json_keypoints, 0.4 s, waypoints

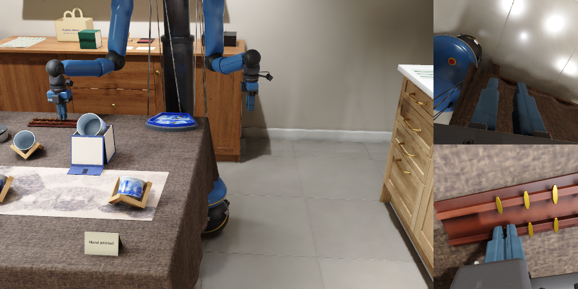R 411 -446 813, -1 0 -100, 0 -100 0, 5. L 331 399 858, 0 0 -100, 98 21 0, 22. Base. Camera 2149 398 1515, -90 -7 -42, -8 100 0
{"right": {"points": [411.4, -446.9, 932.7, 410.7, -433.9, 812.7, 410.7, -458.8, 812.6]}, "left": {"points": [331.1, 399.4, 977.5, 351.9, 403.8, 857.6, 310.6, 394.8, 857.5]}, "base": [0.0, 0.0, 0.000]}

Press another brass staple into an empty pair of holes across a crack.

{"right": {"points": [409.1, -404.2, 963.5, 408.6, -393.9, 843.5, 408.9, -413.9, 843.4]}}
